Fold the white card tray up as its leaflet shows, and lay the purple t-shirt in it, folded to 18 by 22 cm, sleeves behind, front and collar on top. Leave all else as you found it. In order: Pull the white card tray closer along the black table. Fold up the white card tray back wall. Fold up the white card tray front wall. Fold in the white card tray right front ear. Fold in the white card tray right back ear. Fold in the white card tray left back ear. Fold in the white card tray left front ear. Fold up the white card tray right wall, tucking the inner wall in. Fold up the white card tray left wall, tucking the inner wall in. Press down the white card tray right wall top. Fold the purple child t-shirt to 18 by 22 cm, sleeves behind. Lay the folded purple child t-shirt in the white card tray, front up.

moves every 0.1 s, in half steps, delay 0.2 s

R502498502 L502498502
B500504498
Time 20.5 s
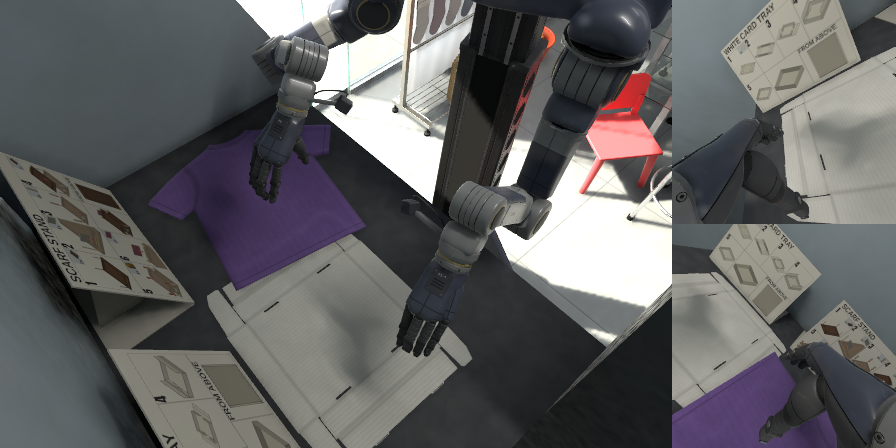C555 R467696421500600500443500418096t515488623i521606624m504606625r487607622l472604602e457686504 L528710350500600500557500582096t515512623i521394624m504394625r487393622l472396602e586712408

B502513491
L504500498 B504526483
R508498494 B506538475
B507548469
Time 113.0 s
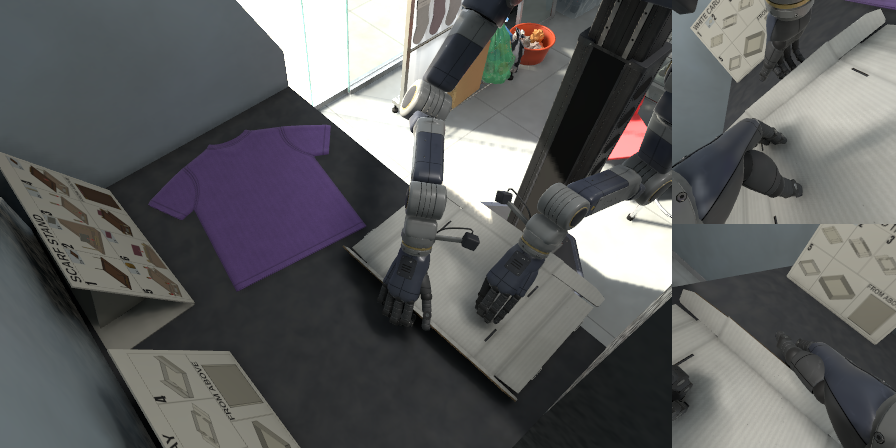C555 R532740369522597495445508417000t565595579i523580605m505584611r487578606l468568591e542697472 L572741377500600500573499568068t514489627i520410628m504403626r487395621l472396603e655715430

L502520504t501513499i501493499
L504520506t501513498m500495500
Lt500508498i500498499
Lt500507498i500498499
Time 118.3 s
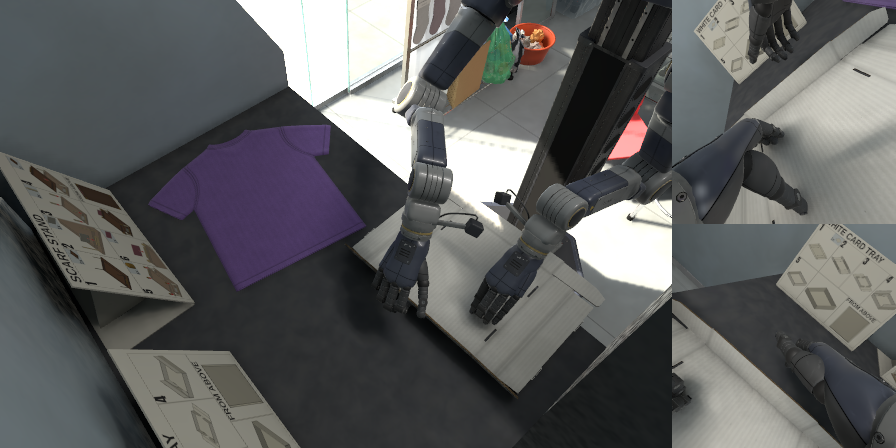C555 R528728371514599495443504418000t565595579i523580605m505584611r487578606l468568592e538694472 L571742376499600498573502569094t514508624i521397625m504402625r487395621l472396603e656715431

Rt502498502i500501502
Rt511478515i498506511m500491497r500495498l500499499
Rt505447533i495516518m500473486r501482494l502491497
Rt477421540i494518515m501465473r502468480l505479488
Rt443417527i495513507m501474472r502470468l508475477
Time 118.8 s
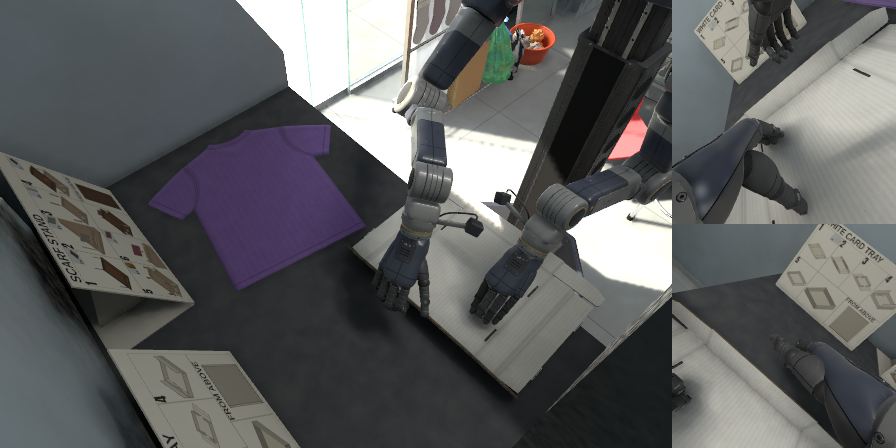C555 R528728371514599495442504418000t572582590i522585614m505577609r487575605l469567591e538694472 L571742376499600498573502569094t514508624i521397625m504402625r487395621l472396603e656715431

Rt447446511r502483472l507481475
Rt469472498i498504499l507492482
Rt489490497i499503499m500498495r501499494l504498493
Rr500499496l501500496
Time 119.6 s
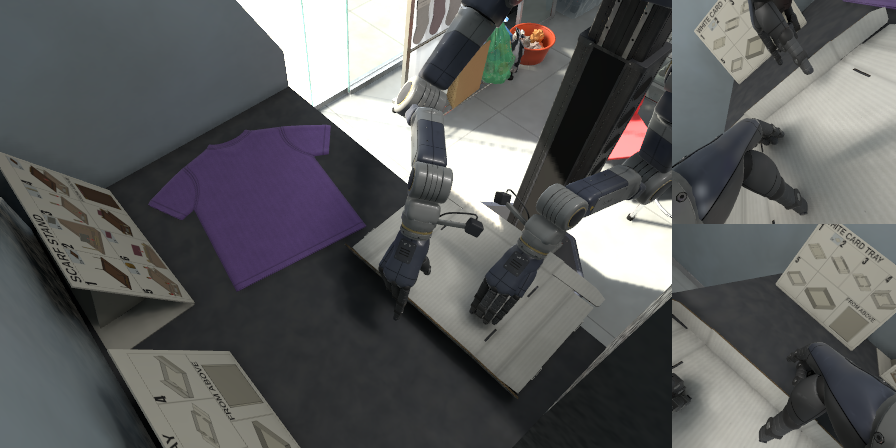C555 R528728371514599495442504418072t515488623i515606624m506544575r490540567l478539560e538694472 L571742376499600498573502569094t514508624i521397625m504402625r487395621l472396603e656715431

R502500500e536520491
Re540520488
Re540516488
Re540514488
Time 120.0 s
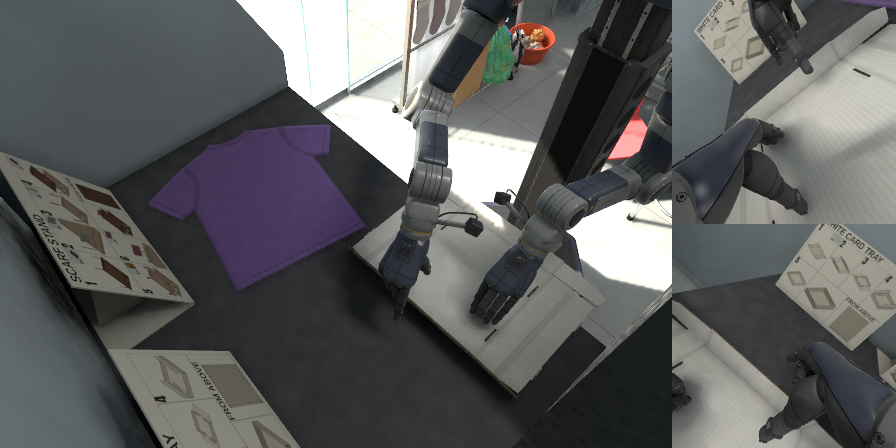C555 R528728371514599495442504418072t515488623i515606624m506544575r490540567l478539559e545698470 L571742376499600498573502569094t514508624i521397625m504402625r487395621l472396603e656715431

Re537512486
R500500500e537510486
Re537508486
Re537506486
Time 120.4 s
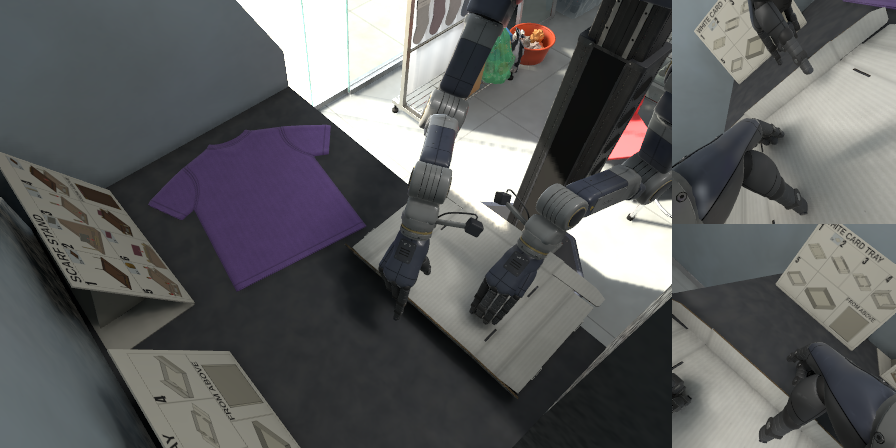C555 R528728371514599495442504418072t515488623i515606624m506544575r490540567l478539559e551700468 L571742376499600498573502569094t514508624i521397625m504402625r487395621l472396603e656715431

Re537504484
R500498506t500509501i500496501e536504491
R501494534498500504500t500516501i500489502e529520519
R501490564496502510500t500515498i500488501
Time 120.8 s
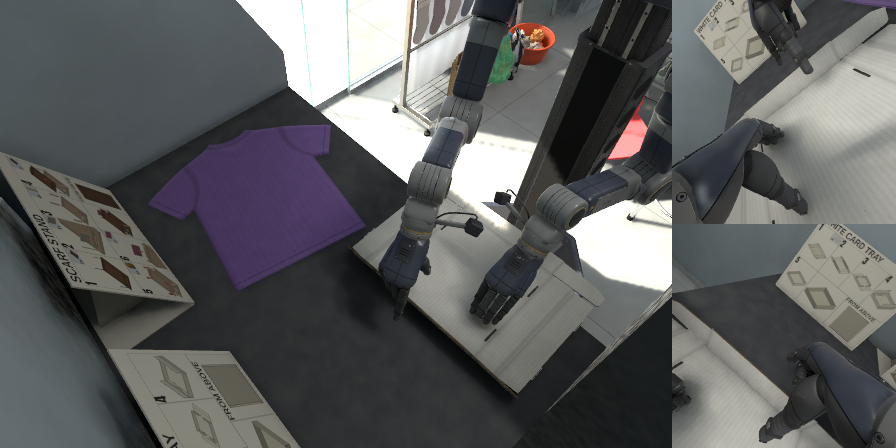C555 R528728371514599495443504418071t515488623i515605624m506544575r490540567l478539559e560702465 L571742376499600498573502568094t515508624i521397625m504402625r487395621l472396603e656715431

R499488578494502510500t500512492i500487495
R499486578494500510500t501512485i500489490
R499486578496500510500t501509486i501487483
R501488578496500508500i500496492
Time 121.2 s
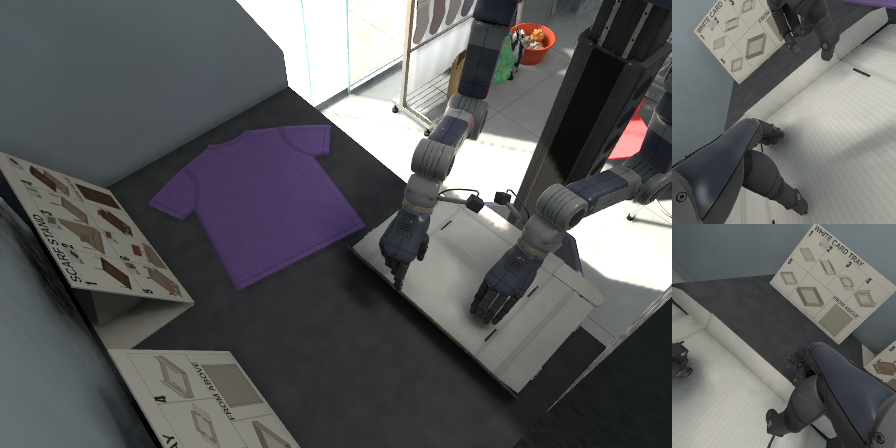C555 R528726385508599492442498419042t515508619i515588622m506544575r490540567l478539559e566708473 L571742376499600498573502568094t515508624i521397625m504402625r487395621l472396603e656715431

R505490576494500508500t500502496i501497493
R509490574494502510500t500502500i500499501m500500499r500500499
R519494569494502510500t500508499i501492498m500500497r500500497l500501498
R529500565494500510500t500503499i500498499m500500499r500500499l501500500
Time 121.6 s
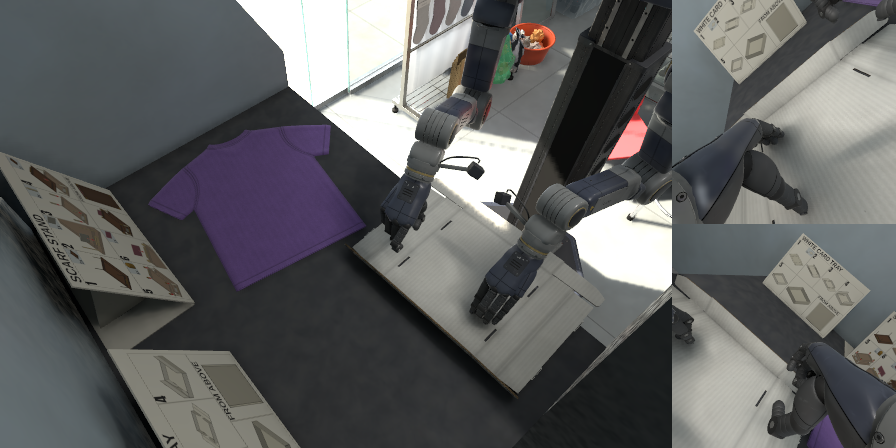C555 R528723404499599487442488420030t516516607i516578609m506544575r490540566l478539559e573715492 L571742376499600498573502568094t515508624i521397625m504402625r487395621l472396603e656715431

R540504560494500508500t500506498i501494496m500500498r500500498l501500499
R550506556492500508500t500496500i500503499m500500502r500500501l500500501
R556510554492500510500l500500501
R558512552492500510500
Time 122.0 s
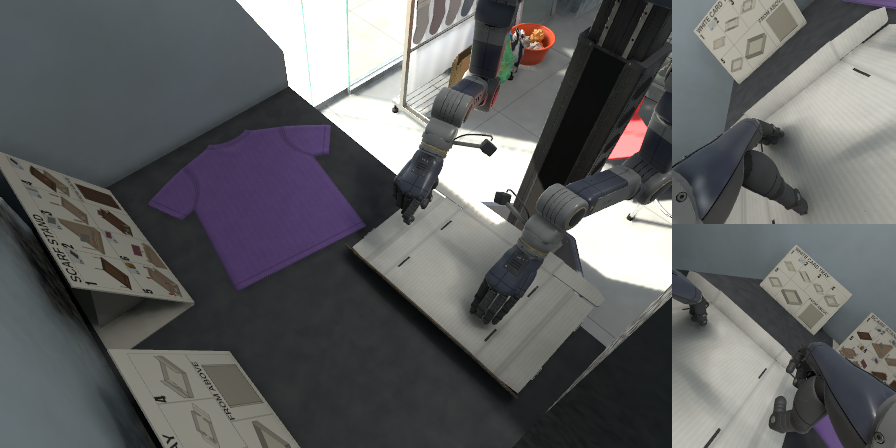C555 R536723418491598481442480421022t516521606i517573607m506544573r490540565l479539558e582716511 L571742376499600498573502569094t515508624i521397625m504402625r487395621l472396603e656715431

R558510552490500508500
R558510552490500508500
R558514550492500510500
R558516544492502510500 L502520504
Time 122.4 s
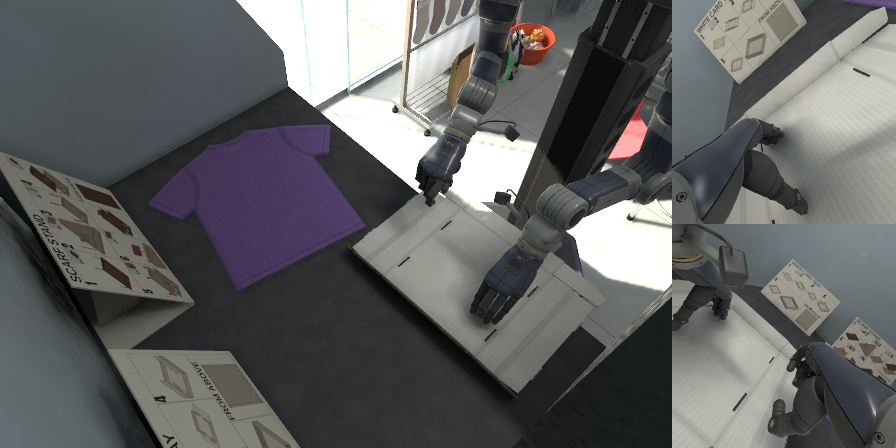C555 R547725428485596475444471422028t516517607i516577608m506544575r490540566l479539559e589711529 L572742376499600498573502569094t515508624i521397625m504401625r487395621l472396603e656715431

R557522534492502508500
R557528522492500506500
R556536506492500506500e539464526
R556542492492500506500
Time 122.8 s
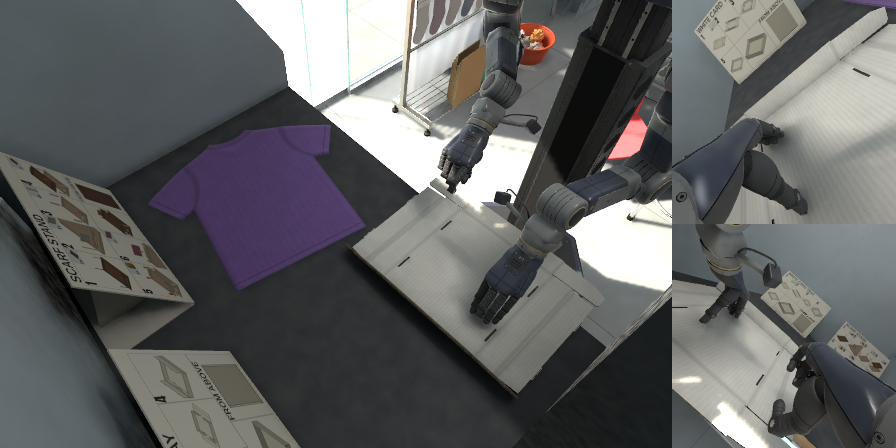C555 R560729437478593469446462425028t516517607i516577608m506544575r490540566l479539559e598699548 L572742377499600498573502569094t514508624i521397625m504401625r487395621l472396603e656715431

R551550482492500504500
R547556478494500504500
R537558475496498504500
R525558475
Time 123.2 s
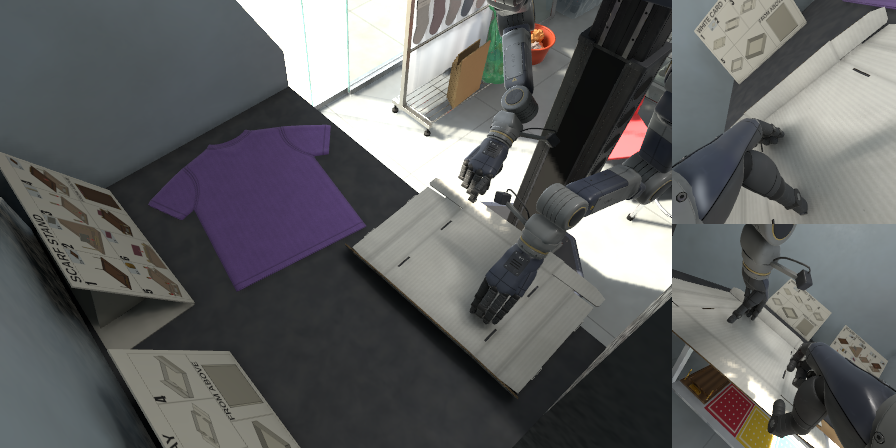C555 R573739435474590464447456427028t516517607i516577608m506544575r490540566l479539559e607694551 L572742377499600498573502569094t515508624i521397625m504401625r487395621l472396603e656715431

R511536484498500500500
R502512494
hold
hold
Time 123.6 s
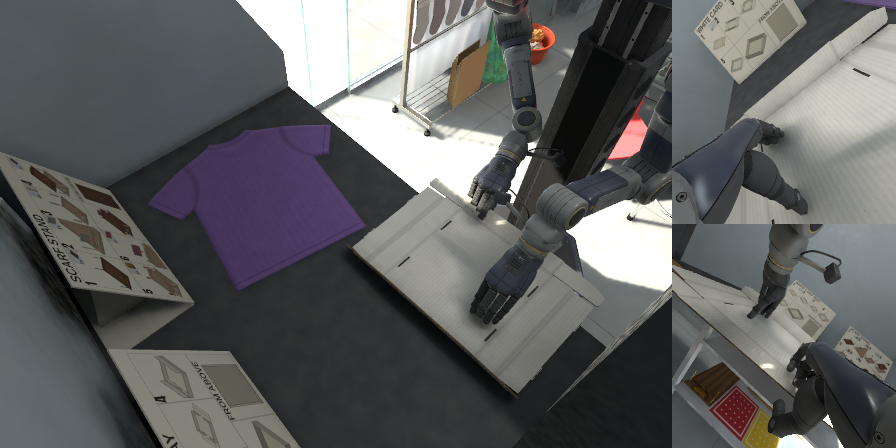C555 R578748431473588462449453428028t516517607i516577608m506544575r490540566l479539559e605698546 L572742376499600498573502569094t515508624i521397625m504401625r487395621l472396603e656715431

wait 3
L502524504506502498500
hold
L504526504506504496500
hold
